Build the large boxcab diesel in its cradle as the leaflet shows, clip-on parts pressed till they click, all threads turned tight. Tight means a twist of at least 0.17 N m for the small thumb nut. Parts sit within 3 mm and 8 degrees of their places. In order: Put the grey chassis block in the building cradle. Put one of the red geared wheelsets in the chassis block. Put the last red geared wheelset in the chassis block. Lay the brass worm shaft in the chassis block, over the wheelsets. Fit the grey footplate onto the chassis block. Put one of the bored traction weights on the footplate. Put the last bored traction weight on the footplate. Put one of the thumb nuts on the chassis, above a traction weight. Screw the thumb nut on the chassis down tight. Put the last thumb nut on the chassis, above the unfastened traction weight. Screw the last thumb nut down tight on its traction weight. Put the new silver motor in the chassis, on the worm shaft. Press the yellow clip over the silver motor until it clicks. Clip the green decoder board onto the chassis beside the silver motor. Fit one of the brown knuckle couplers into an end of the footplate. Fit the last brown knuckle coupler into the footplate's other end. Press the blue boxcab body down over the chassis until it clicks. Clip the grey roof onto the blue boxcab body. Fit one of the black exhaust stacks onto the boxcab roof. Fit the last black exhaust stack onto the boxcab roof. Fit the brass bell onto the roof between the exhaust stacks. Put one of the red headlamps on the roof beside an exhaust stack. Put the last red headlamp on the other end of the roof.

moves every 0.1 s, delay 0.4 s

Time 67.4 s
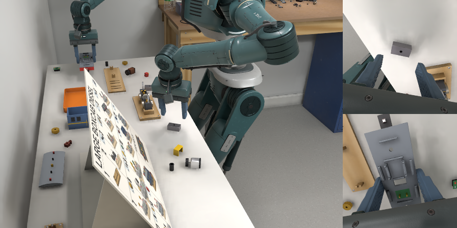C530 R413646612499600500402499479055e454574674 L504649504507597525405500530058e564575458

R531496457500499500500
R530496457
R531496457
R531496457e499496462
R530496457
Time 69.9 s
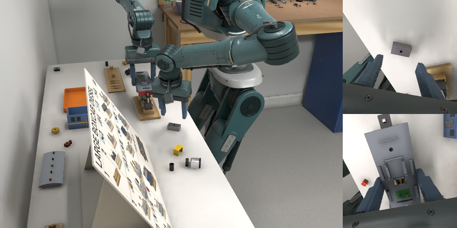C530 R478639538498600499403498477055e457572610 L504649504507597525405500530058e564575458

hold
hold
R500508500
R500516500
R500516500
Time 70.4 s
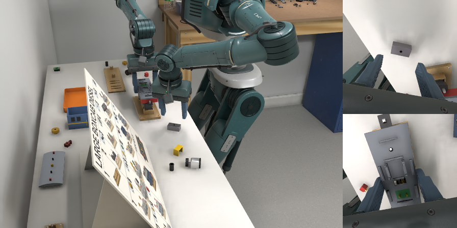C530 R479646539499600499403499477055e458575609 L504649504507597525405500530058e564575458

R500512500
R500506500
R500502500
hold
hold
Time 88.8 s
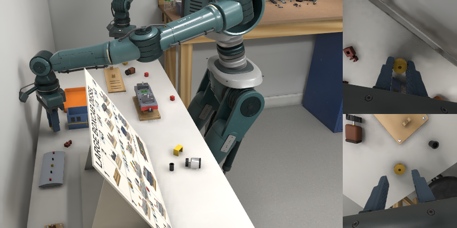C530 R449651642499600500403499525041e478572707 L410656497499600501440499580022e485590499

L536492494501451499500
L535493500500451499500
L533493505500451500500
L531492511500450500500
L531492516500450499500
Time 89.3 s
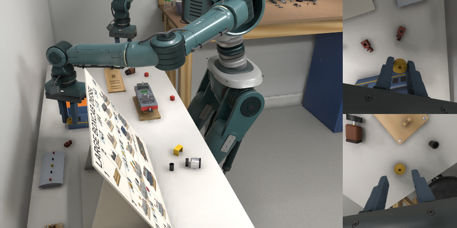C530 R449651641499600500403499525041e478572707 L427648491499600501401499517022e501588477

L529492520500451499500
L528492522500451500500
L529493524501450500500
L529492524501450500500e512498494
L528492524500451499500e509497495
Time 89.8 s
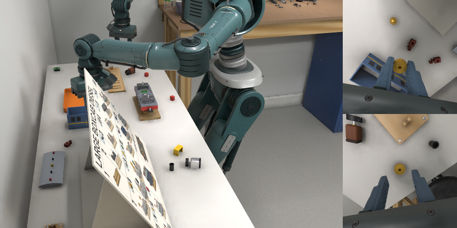C530 R449651642499600500403499525041e478572707 L445643495499600500428499430022e515587467

L528492524500451499500
L528493524500450499500
L528493524501450500500
L528493524501451500500
L528495524500451499500
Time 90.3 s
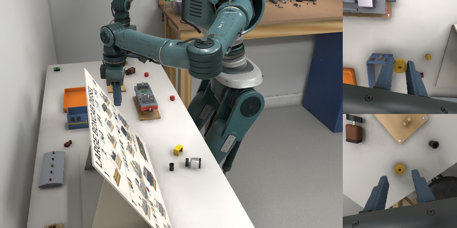C530 R449651641499600500403499525041e478572707 L461639508499600500514500401022e522587464

L524503521500458499500
L518512516500467500500e500506501
L510511509501480500500
L503503503
hold
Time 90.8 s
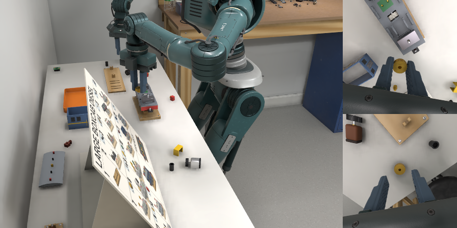C530 R449651642499600500403499525041e478572707 L477636521499600500588500453022e524589464

L500500500
hold
L500503500
L499506499
L499507499
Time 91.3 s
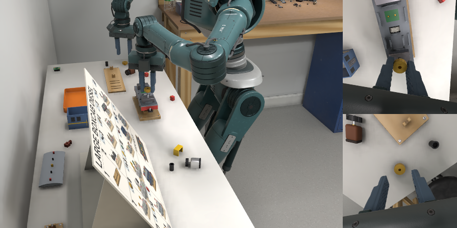C530 R449651642499600500403499525041e478572707 L482639526500600500598501483022e524591464

L500506500
L500506500
L500506500
hold
hold
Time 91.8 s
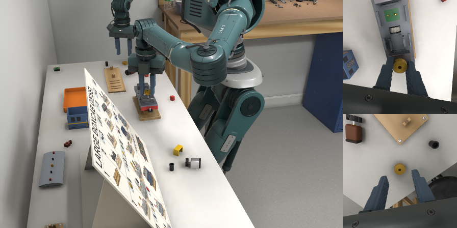C530 R449651642499600500403499525041e478572707 L482642526500600500598500482022e525591464

L499501500500524500500
L499501500500547500500
L500501500500555501500
L500501500500556501500
L499501500500556500500e498494499
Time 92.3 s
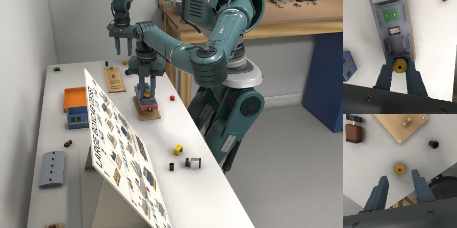C530 R449651642499600500403499525041e478572707 L482643526500600500597500477022e525592464

L499501500500556500500
L499501500501556500500
L499501500501556500500
L500501500501556501500
L500501500501555501500
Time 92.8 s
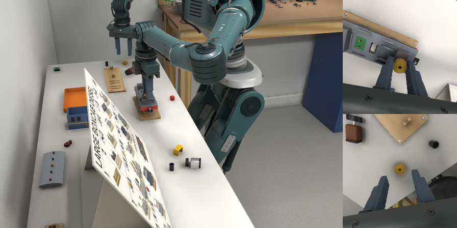C530 R449651642499600500403499525041e478572707 L482643526500600500529500404022e524590464

L500501501500555500500e498494499
L500501501500556500500
L500501500501556500500
L500501500501556499500
L500501500500556499500
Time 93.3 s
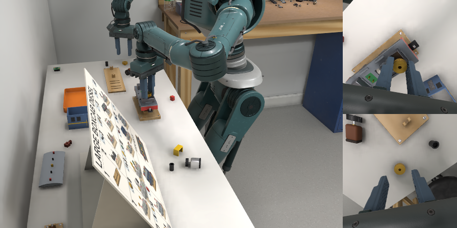C530 R449651642499600500403499525041e478572707 L482643526500600500431500428022e524588463

L500501501500556500500
L500501500500555500500e498495500
L500501500500555500500
L500501500500556500500
L500501500500556500500
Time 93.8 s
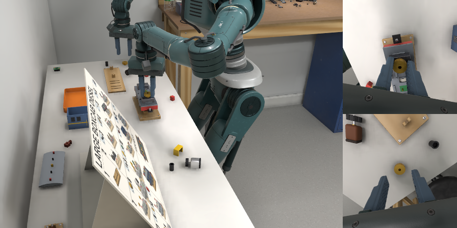C530 R449651642499600500403499525041e478572707 L482643526500600500404500526022e523586463

L500501500500556500500
L500501500500556500500
L500501500500555500500e498494500
L500501500500552500500
L500501500500532500500
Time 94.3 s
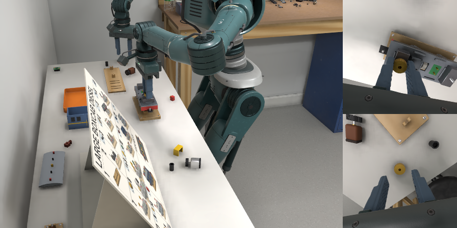C530 R449651642499600500403499525041e478572707 L482643526500600500476500597022e523584463

L500501500500511500500
hold
hold
L500501500500499500510
L500501500500499500509
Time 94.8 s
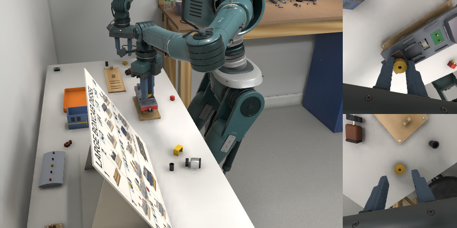C530 R449651642499600500403499525041e478572707 L482643526500600500554500584022e522582463

hold
hold
L500500500500496500500
L500500500500475500500
L500500500500453500500
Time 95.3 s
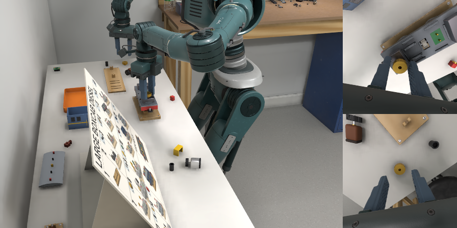C530 R449651642499600500403499525041e478572707 L482644526500600500554500584031e522582463

L500500500500444500500
L500499500500442500500
L500500500500442499500e500501500
L500500500500442500500
L500500500499442500500
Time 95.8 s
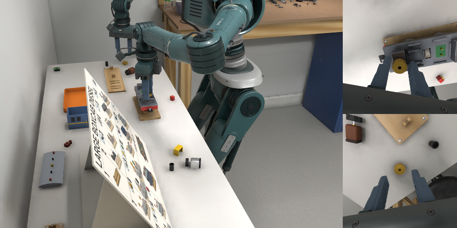C530 R449651642499600500403499525041e478572707 L482644526500600500509500600031e523583463

L500500500500442500500
L499500500500442500500
L500500500500442500500e500501501
L500500500500442500500
L500500500500442500500
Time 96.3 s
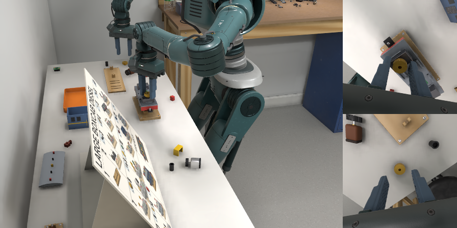C530 R449651642499600500403499525041e478572707 L482644526500600500415500553031e523585463

L500500500500442500500
L500500500499442500500
L500500500500442499500
L500500500500442500500e501502500
L501500500499441500500
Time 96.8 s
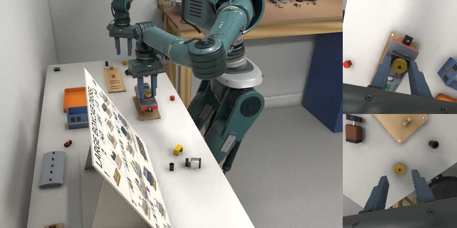C530 R449651642499600500403499525041e478572707 L482644526500600501415500447031e524587463

L500499500500442500500
L500500500500442500500
L500501500499442500500e500503500
L499500500499442500500
L500499500500442500500
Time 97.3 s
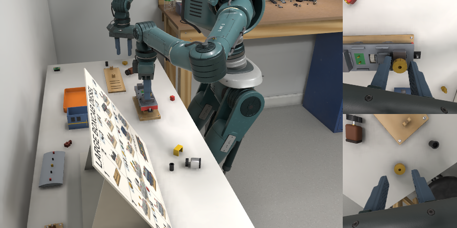C530 R449651642499600500403499525041e478572707 L482643526500600500510500401031e524589464

L500500500500442500500
L500500500500445500469e500502501
L500500500500466500500
L500500500
hold
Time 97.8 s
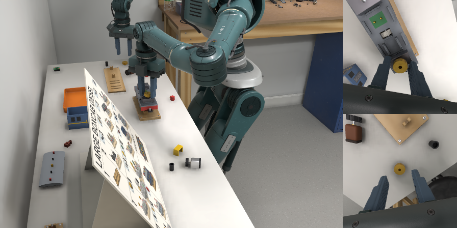C530 R449651642499600500403499525041e478572707 L482643526500600500594500465031e525592464

L500500500500504500500
L500500500500525500500
L500500500500547500500
L500500500500556500500
L500500500500558500500
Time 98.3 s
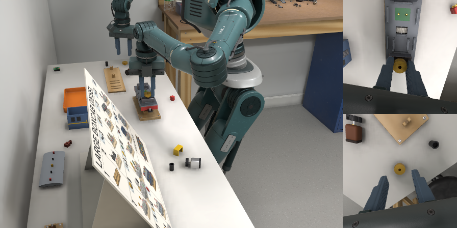C530 R449651642499600500403499525041e478572707 L482643526499600500600501505022e525592464

L500500500500558500500
L500500500500558500500
L500500500500558500500e497493500
L500500500500558500500
L499500500500558500500
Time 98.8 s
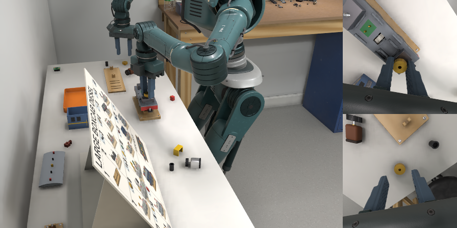C530 R449651641499600500403499525041e478572707 L482643526499600501564501423022e525591464

L499500500500558500500
L500500500500558501500
L500500500500559501500
L499500500500559500500e497494500
L499500500500558500500
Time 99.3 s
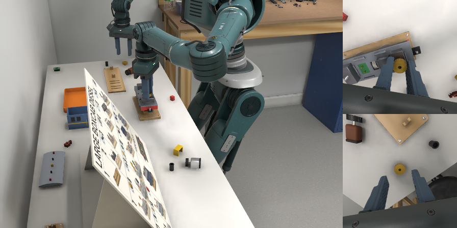C530 R449651641499600500403499525041e478572707 L482643526500600501460501408022e524589463

L500500500500558500500
L500500500500558500500
L500500500501558500500
L500500500501558500500
L500500500500558500500e498495500
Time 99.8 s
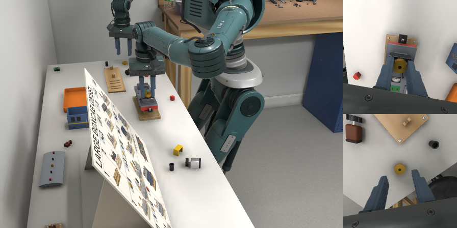C530 R449651642499600500403499525041e478572707 L482643526501600500400501495022e523586463

L500500500500559500500
L500500500501559500500
L500500500501558500500
L500500500500558500500e499495499
L500500500500554500500
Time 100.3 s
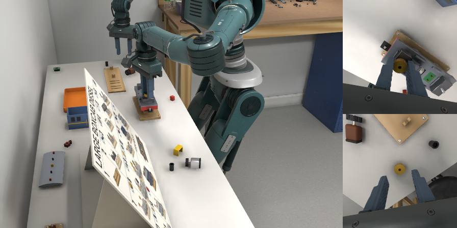C530 R449651642499600500403499525041e478572707 L482644526500600500452500588022e523585463

L500500500501533500500
L500500500500511500500
L500500500500502500500
hold
hold
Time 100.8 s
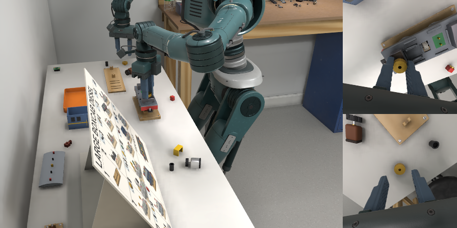C530 R449651642499600500403499525041e478572707 L482644526500600499551500586022e522583463

L500500500500500500510
L500500500500500500509
hold
hold
L500500500500496500500
L500500500500475500500
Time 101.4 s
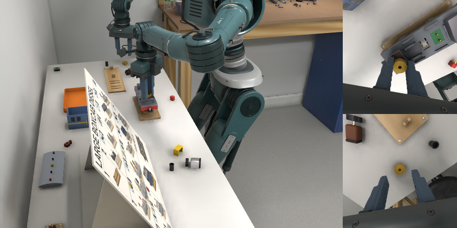C530 R449651642499600500403499525041e478572707 L482644526500600500555500584025e522583463

L500500500500453500500
L500500500500444500500e501500499
L500500500500442500500
L500500500500442500500
L500500500500442500500
